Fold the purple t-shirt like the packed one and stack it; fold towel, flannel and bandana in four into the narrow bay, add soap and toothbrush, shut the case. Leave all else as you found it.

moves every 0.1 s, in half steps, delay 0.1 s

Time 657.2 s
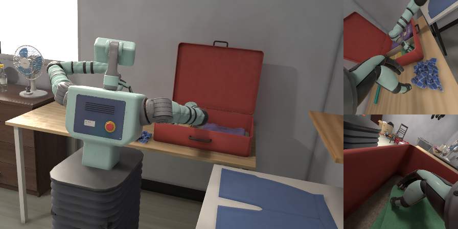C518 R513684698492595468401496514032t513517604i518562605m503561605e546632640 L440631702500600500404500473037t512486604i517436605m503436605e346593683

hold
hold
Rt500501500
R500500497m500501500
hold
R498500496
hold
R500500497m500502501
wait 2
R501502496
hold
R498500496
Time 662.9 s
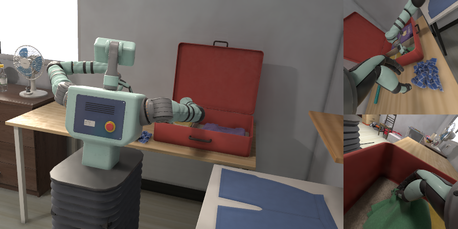C518 R506679707492594468405502531000t512537602i514551605m503550605e542629645 L440631702500600500404500473037t512486604i517436605m503436605e346593683

R500512497
R500506497
hold
hold
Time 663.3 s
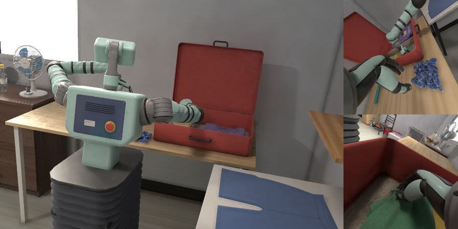C518 R506682707492595468405502531000t512537602i514551605m503550605e541631645 L440631702500600500404500473037t512486604i517436605m503436605e346593683

R501500496
R504500495t503519491i503484494
R504498495t503513494i503487495m501494497
R504498495t501499500i502495499m500499499
R504498495t499489502i501502500m500503500
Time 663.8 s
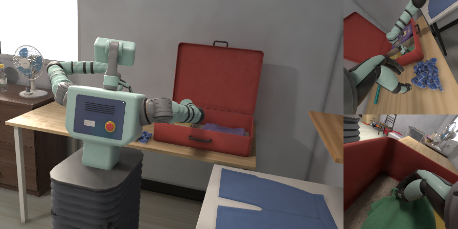C518 R507682707492595468405502531001t514537602i517551605m504550605e542631644 L440631702500600500404500473037t512486604i517436605m503436605e346593683

R505498497m500502500
R505498497t499486502i501507501m500506501
R504500495t499490501i501503500m500504500
R504500495t499487500i500506500m500509500
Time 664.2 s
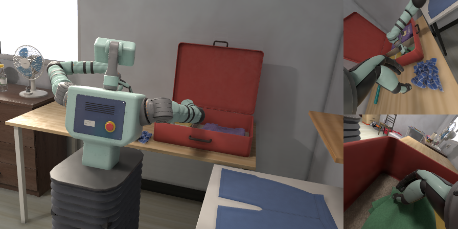C518 R508682707492595468405502531017t513525604i518554605m503554605e542631644 L440631702500600500404500473037t512486604i517436605m503436605e346593683

R504498495t500494500i500502500m500506500
Rt500493500i500506500m500510501
R504498495t500496500i500504500
R505498497t500493500i500506500m500509500
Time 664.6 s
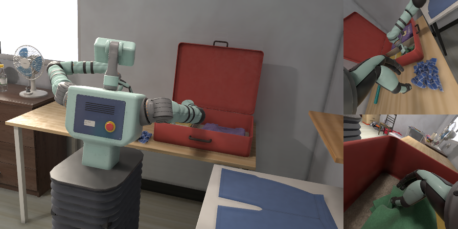C518 R508683706492595468405502531032t512516604i518559605m503562605e542631644 L440631702500600500404500473037t512486604i517436605m503436605e346593683

R504498495t500496500m500503500
R501496496t501500500m500499500
Rt500502500m500497500
Rt500503500i500499500m501500500
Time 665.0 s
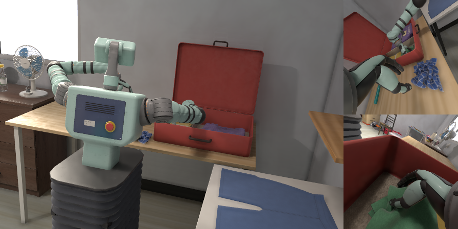C518 R509683706492595468405502531040t513513604i518564605m503566605e543631643 L440631702500600500404500473037t512486604i517436605m503436605e346593683

Rt500506500i500496500m500499500
Rt501510498i500493499m500498499
R501494498t500507499i500495499
R502484501t500503500m500498500
R502476501
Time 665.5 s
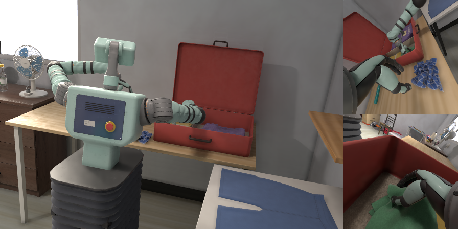C518 R510682706492595468405502531027t513521603i518558605m504564605e543631643 L440631702500600500404500473037t512486604i517436605m503436605e346593683

R502472501t500498501i500501501
R503470503t500496500i500504501m500498500
R503472503t500494500i500506501m500501500
R502474501
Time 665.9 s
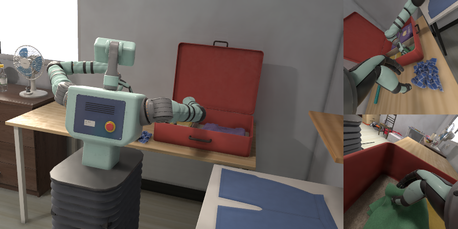C518 R510677707492595468405502531029t513520604i518559605m504563605e543628644 L440631702500600500404500473037t512486604i517436605m503436605e346593683

R501484498
hold
hold
hold
hold
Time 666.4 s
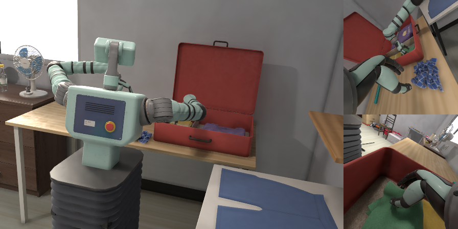C518 R511674708492595468405502531036t513515604i518564606m504564605e543627644 L440631702500600500404500473037t512486604i517436605m503436605e346593683

R500494497501502498500
R505478494504512495500
R512460489506522492500
R513452485508526494500
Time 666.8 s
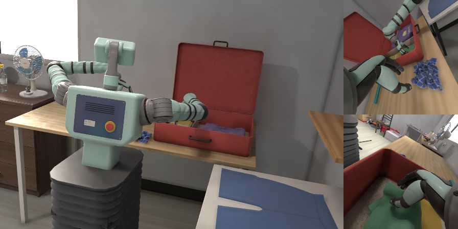C518 R511671707492595471407504537036t513515604i518564606m504564605e546626643 L440631702500600500404500473037t512486604i517436605m503436605e346593683

R513452485508528494500
R513452487508528491500
R513452487508528491500
R511452486508526494500
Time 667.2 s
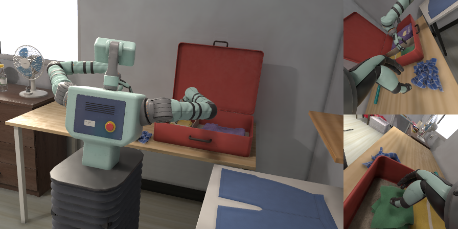C518 R515661705494597478418507557036t513515604i518564606m504564605e555620634 L440631702500600500404500473037t512486604i517436605m503436605e346593683

R513452487508526494500
R513454487506528492500
R511456486506528492500
R510462485505528494500
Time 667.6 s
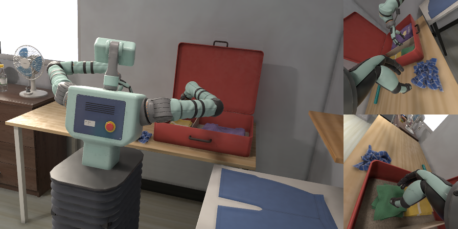C518 R518652703496599485432508573036t513515604i518564606m504564605e561613626 L440631702500600500404500473037t512486604i517436605m503436605e346593683

R507468482502530494500
R508472481501532496500
R509474479501532496500
R508472481501532496500
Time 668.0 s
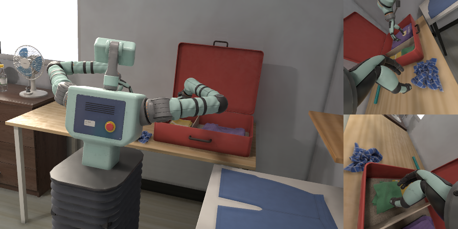C518 R520645699497599488452509587036t513515604i518564606m504564605e564606619 L440631702500600500404500473037t512486604i517436605m503436605e346593683

R507472479501532496500
R507474479501532496500
R507474479499530494500
R508472481499530494500
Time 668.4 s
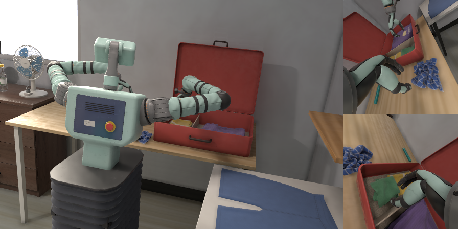C518 R522640695498599490475509596036t513515604i518564606m504564605e566600614 L440631702500600500404500473037t512486604i517436605m503436605e346593683

R508472481501532496500
R507472479502532494500
R505474481502530494500
R503484487500518497500
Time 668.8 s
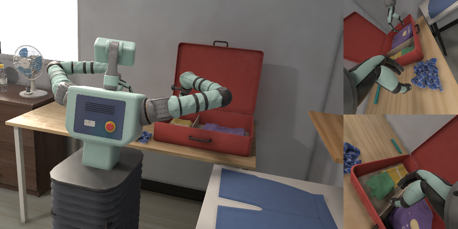C518 R524634691499600492499508600036t513515604i518564606m504564605e566595610 L440631702500600500404500473037t512486604i517436605m503436605e346593683

R501492496
hold
R498498499500500500500
hold
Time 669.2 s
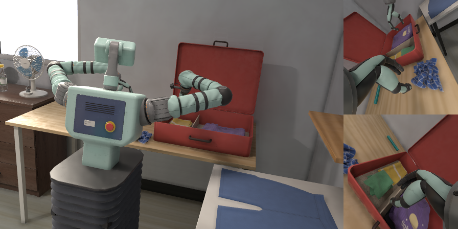C518 R524633690500600491505509600036t513515604i518564606m504564605e566593610 L440631702500600500404500473037t512486604i517436605m503436605e346593683

R493498496i500499500 L498498496500498500500t500498500i500502500m500501500
R465506492500496500500t500501500m500499500 L498510493500486500500t501495500i500503500m500502500
R435514490500494500500t500502500i500498500m500498500 L498524493499474502500t500498500i500502500
R422516490502494501500t500505500i500496500m500499500 L496528492497470503500t500496500i500503500m500502500
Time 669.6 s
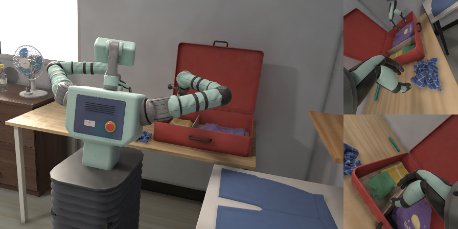C518 R519635690500600491503509600035t513515604i518563606m504564605e566594611 L440633701500600499406500466032t513483604i517438605m503438605e346593683

R421516489502492501500t500502500i500497500m500498500 L498528490497468503500t501489498i500507499m500504499
R422518487500492500500t500504500i500497499e483504546 L499528489499468504500t500499500i500501500m500501500
R422518487500492500500t500510498i500492498m500495499 L499528489499470504500t500494499i500504499m500503500
R422516487502492501500t500499500i500499500m500499500 L498528490499470502500t499503501i500499501m500501501
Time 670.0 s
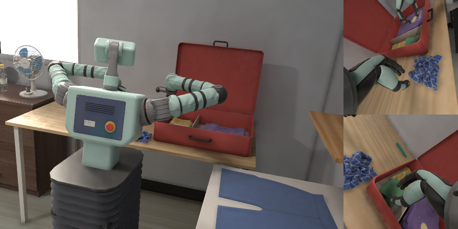C518 R502639687500600492498508600028t513519604i518559605m504561605e562595620 L440640699497600497417496445024t513477604i517442605m503440605e347592684

R422516487502492501500t500505499i500496500m500498500 L498528490499468502500t500498500i500502500m500501500
R422518487500492500500t500498501i500502501 L496530489499468504500t500502501i500500501m500501500
R425520487502494501500t500503500i500498500 L498530490499470504500
R444528490504496501500t501510498i500493498m500496499 L498542490500476500500
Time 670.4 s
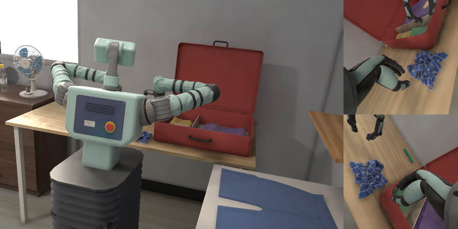C518 R485644685501600492492508599022t513523604i518556605m504559605e556596632 L439647698496600495432494427023t513478604i517443605m503442605e350593685

R465540489504496501500t500498500i500502500m500499500 L498558490504482498500
R475546490507496501500 L498564490505484497500
R476546491507496501500 L499564492505484497500
R476544491506496502500 L499564492505486497500
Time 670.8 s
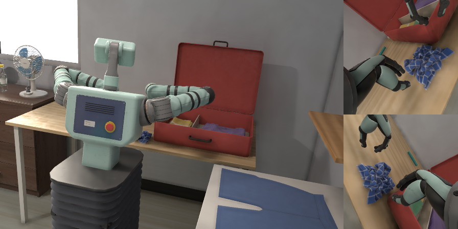C518 R477653684501600497489503599022t513523604i518557605m504558605e551602639 L439660696498600497444497417023t513479605i517443606m503442605e354599688

R479548491506498502500t500499501 L498564490505488497500
R486568491 L498558493504492498500
R495586496 L498554496
R498594499 L500552497
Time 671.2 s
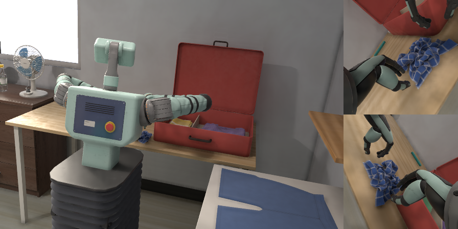C518 R473667682500600500488500599024t513521605i518558605m504558605e549612642 L439674695500600500450500413023t513479605i517443606m503442605e356610690

R500590497 L500546497
R500554497 L500526497e504516498
R500516497 L500506497
hold
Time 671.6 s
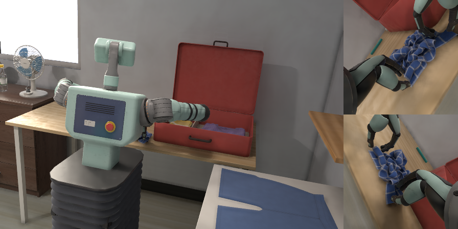C518 R473683683500600500488500599024t513521605i518558605m504558605e548626641 L439683695500600500450500413023t513479605i517443606m503442605e357617689

hold
R501496498
hold
L500498500
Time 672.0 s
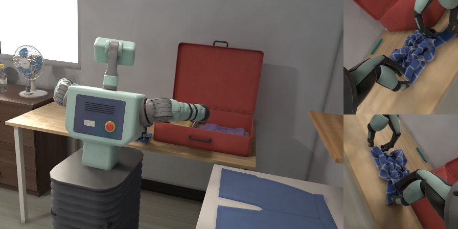C518 R473683682500600500488500599024t513521605i518558605m504558605e548626641 L439683695500600500450500413023t513479605i517443606m503442605e357617689

L502498501
hold
L500496500
L498496499
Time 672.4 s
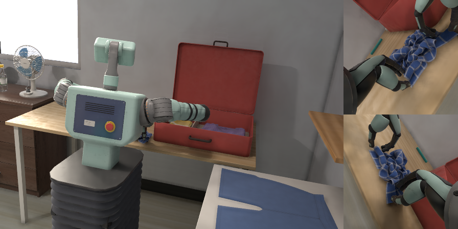C518 R473683682500600500488500599024t513521605i518558605m504558605e548626641 L439683696500600500450500413023t513479605i517443606m503442605e357617689

hold
R498496499501498498500 L500496497i500499500
L498484496500508500500
R500496497500498500500 L495470493500518500500t500501500
R500496497500498500500 L496464492500522500500
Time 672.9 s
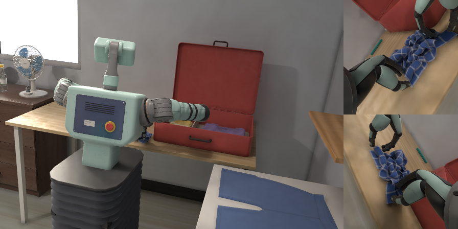C518 R473683683500600500487500599024t513521605i518558605m504558605e548626641 L439682695500600500448500414024t513479605i517442606m503442605e356616689

R500496497500498500500 L496464492500522500500
R500498497500496500500 L496478492500526500500
R500498497500496500500 L499492492500532500500
R500498497500496500500 L502498491498534499500
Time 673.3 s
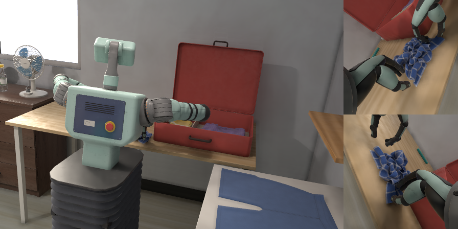C518 R473683682500600500485500599024t513521605i518558605m504558605e548626640 L438676694500600500433500425025t513480605i517442606m503442605e352610688

R500496497500496500500 L502500491498534499500
R501496498500496500500 L502502488500534500500
R501498498500496500500 L502500488501534498500
R500498497500496500500 L502500488500534500500e498484499
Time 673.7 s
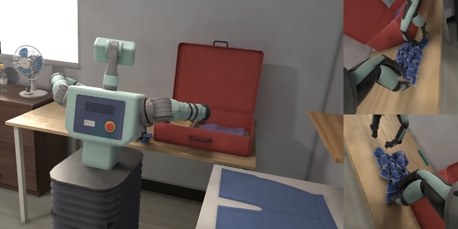C518 R473683682500600500482500598024t513521605i518558605m504558605e549625640 L439676692500600500416500445025t513480605i517442606m503442605e348609686

R500496497501496498500 L502502488500534500500e504480501
R500496497500496500500 L500502490500532500500e504484501
R500498497500496500500 L500500490500534500500
R500498497500496500500 L502500491500534500500
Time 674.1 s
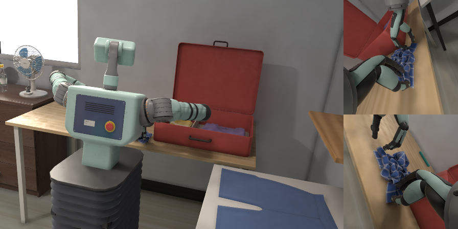C518 R473683682500600500478500598024t513521605i518558605m504558605e549625639 L439677690500600500405500469025t513480605i517442606m503442605e348605686

R500498497500496500500 L502500488499534502500
R500496497500496500500 L502500488499534502500
R500496497500496500500 L502500488500534500500
R500496497500496500500 L502502488500534500500
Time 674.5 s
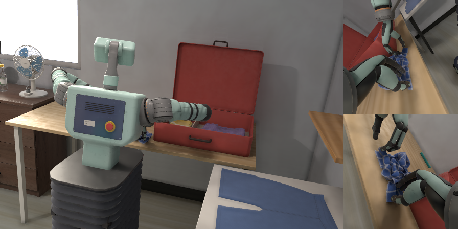C518 R473683682501600500475500597024t513521605i518558605m504558605e549625639 L439678688500600500400500495025t513480605i517442606m503442605e350601687

R500498497 L503504490500532500500
R498506499500498500500 L502522494500520500500
R498514499 L500544500
R500516497 L504538517
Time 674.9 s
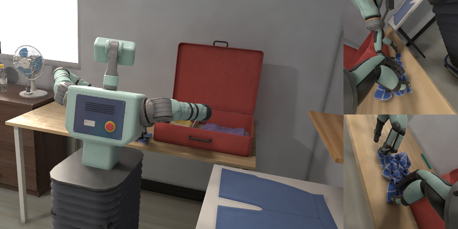C518 R473683682501600500473500596024t513521605i518558605m504558605e550625639 L440680687500600500401500516025t513480605i517442606m503442605e353602688

R500514497 L510522535
R501508498 L507508526
hold
hold
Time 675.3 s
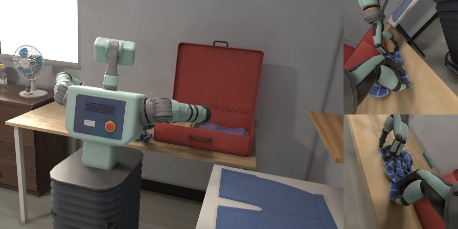C518 R473687682501600500473501596024t513521605i518558605m504558605e549627638 L441687692500600499401500516025t513480605i517442606m503442605e355608689

L500496497
hold
R498498499 L501498498
R498500499 L501500498
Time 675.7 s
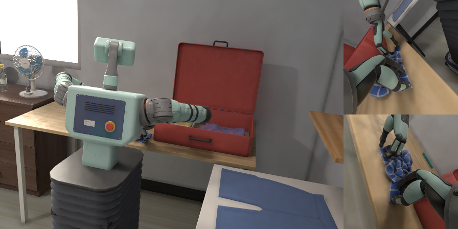C518 R473687682501600500473500596024t513521605i518558605m504558605e549627638 L441687692500600500401500516025t513480605i517442606m503442605e355608689

R500502497 L500500497
R500502497 L500500497
R500502497
R500502497 L500500497
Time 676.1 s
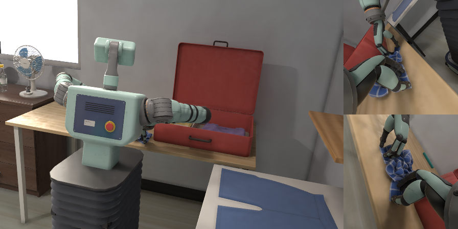C518 R473688682501600500473500596024t513521605i518558605m504558605e549628638 L441687692500600500401500516025t513480605i517442606m503442605e355608689

R498502499
R498504499t500499500
L501500498
Ri500501501
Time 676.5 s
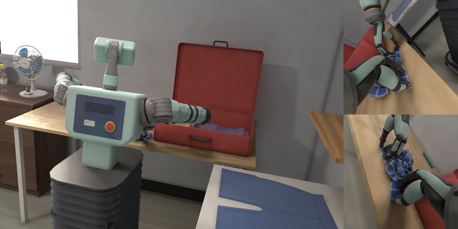C518 R473688682501600500473500596024t513521605i518557605m504558605e549628638 L441688692500600500401500516025t513480605i517442606m503442605e355608689

hold
L498500499
R500504497500500500500
hold
R500502497i500502501
Li500500499m500499500
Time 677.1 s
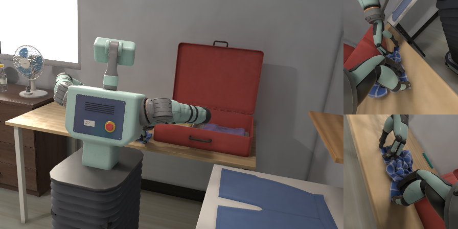C518 R473688682500600501473500596024t513521605i517557606m504558605e549629638 L441688692500600500401500516025t513479605i517442606m503442605e355609689

hold
Ri501503500
hold
hold
L500500497
hold
R500504497 Li500500501m500500501
Ri500503501 L500502500
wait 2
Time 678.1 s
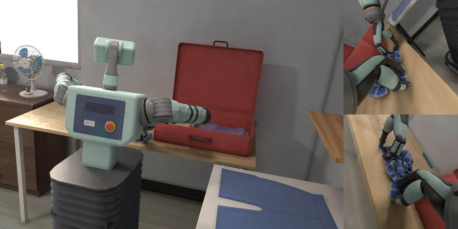C518 R473688682500600500473500596024t513521605i518558605m504558605e549629638 L441688692500600500401500516025t513479605i517442605m504442605e356609689

hold
R500504500t500501500i500501500 Lt500498500i500502500m500501500
Rt500508498i500495499m500498500 L501502498t501493498i500505499m500503499
R499502502t501517495i500489497m500495499 L503500497t501485496i500510497m500505498
R499502502t502525491i499484495m500492498 L503500497t502477492i500515495m500508497
